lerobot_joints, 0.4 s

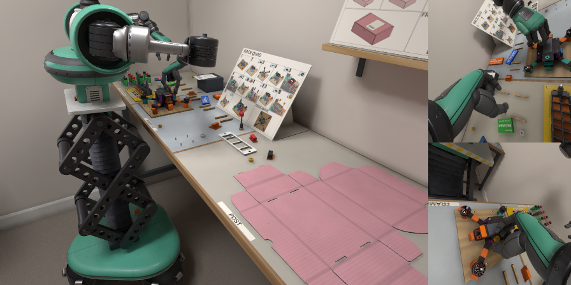R joints 85 18 -93 95 115 -68 -68, 326 91 95, 1 0 -100, -74 67 0, 22, tips 15 28 124, 24 66 126, 6 65 125, -10 40 66, -22 40 59. L joints 101 101 -94 118 112 -62 -39, 382 354 185, 0 0 -100, -63 77 0, 21, tips 15 -22 125, 15 -72 125, 6 -43 74, -10 -40 66, -22 -39 60. Torso joints 298. Base. Camera -97 -1147 494, 41 78 -47, 89 -46 -1
{"right_j1.pos": 85.1, "right_j2.pos": 17.8, "right_j3.pos": -93.0, "right_j4.pos": 95.0, "right_j5.pos": 114.7, "right_j6.pos": -68.0, "right_j7.pos": -68.1, "right_grip.pos": 23, "right_thumb_x.pos": 15.2, "right_thumb_y.pos": 28.0, "right_thumb_z.pos": 124.2, "right_index_x.pos": 23.9, "right_index_y.pos": 65.8, "right_index_z.pos": 126.0, "right_middle_x.pos": 6.0, "right_middle_y.pos": 64.8, "right_middle_z.pos": 124.8, "right_ring_x.pos": -9.9, "right_ring_y.pos": 39.9, "right_ring_z.pos": 66.1, "right_little_x.pos": -21.7, "right_little_y.pos": 39.5, "right_little_z.pos": 59.1, "left_j1.pos": 100.6, "left_j2.pos": 100.8, "left_j3.pos": -94.0, "left_j4.pos": 117.9, "left_j5.pos": 112.2, "left_j6.pos": -62.2, "left_j7.pos": -38.6, "left_grip.pos": 22, "left_thumb_x.pos": 15.0, "left_thumb_y.pos": -21.6, "left_thumb_z.pos": 124.6, "left_index_x.pos": 14.9, "left_index_y.pos": -72.0, "left_index_z.pos": 125.5, "left_middle_x.pos": 6.0, "left_middle_y.pos": -43.4, "left_middle_z.pos": 73.9, "left_ring_x.pos": -10.2, "left_ring_y.pos": -39.8, "left_ring_z.pos": 65.9, "left_little_x.pos": -21.6, "left_little_y.pos": -38.6, "left_little_z.pos": 59.9, "t1.pos": 298.2, "forward.pos": 0.0, "left.pos": 0.0, "turn_left.pos": 0.0}

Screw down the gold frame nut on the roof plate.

{"right_j1.pos": 86.4, "right_j2.pos": 0.7, "right_j3.pos": -94.1, "right_j4.pos": 76.5, "right_j5.pos": 118.1, "right_j6.pos": -96.0, "right_j7.pos": -108.6, "right_grip.pos": 23, "right_thumb_x.pos": 14.5, "right_thumb_y.pos": 27.9, "right_thumb_z.pos": 124.2, "right_index_x.pos": 23.8, "right_index_y.pos": 65.9, "right_index_z.pos": 126.0, "right_middle_x.pos": 6.0, "right_middle_y.pos": 65.0, "right_middle_z.pos": 124.9, "right_ring_x.pos": -9.9, "right_ring_y.pos": 39.8, "right_ring_z.pos": 66.1, "right_little_x.pos": -21.7, "right_little_y.pos": 39.7, "right_little_z.pos": 59.0, "left_j1.pos": 100.6, "left_j2.pos": 100.9, "left_j3.pos": -94.0, "left_j4.pos": 118.0, "left_j5.pos": 112.3, "left_j6.pos": -62.2, "left_j7.pos": -38.5, "left_grip.pos": 22, "left_thumb_x.pos": 14.9, "left_thumb_y.pos": -21.3, "left_thumb_z.pos": 124.6, "left_index_x.pos": 14.8, "left_index_y.pos": -71.7, "left_index_z.pos": 125.4, "left_middle_x.pos": 5.9, "left_middle_y.pos": -43.7, "left_middle_z.pos": 73.5, "left_ring_x.pos": -10.2, "left_ring_y.pos": -39.8, "left_ring_z.pos": 65.8, "left_little_x.pos": -21.4, "left_little_y.pos": -38.6, "left_little_z.pos": 60.0, "t1.pos": 297.8, "forward.pos": 0.0, "left.pos": 0.2, "turn_left.pos": 0.0}
